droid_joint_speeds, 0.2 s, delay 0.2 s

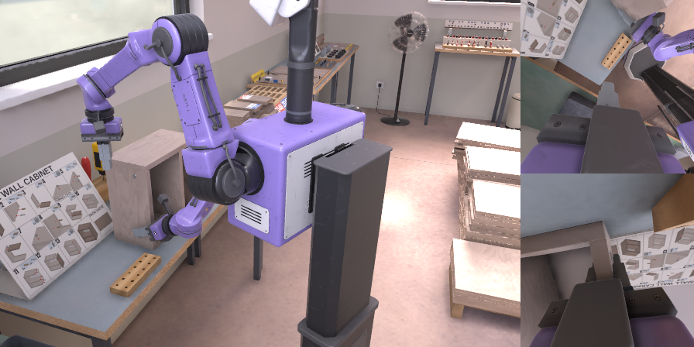R joints 78 -12 46 70 -14 70 108, 567 140 859, 88 28 -38, -30 95 0, 22. L joints 168 1 -5 108 20 -71 -27, 460 280 1170, 0 0 -100, -67 -74 0, 0. Torso joints 828. Base. Camera -581 837 1663, 61 -68 -42, -74 -67 1

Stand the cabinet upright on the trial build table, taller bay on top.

[0.34, 0.40, 0.21, 0.63, -0.10, -0.01, 0.30, 1.00, 0.05, -0.02, 0.02, 0.04, 0.01, 0.00, 0.02, 1.00, 0.001, 0.000, 0.000, 0.00]
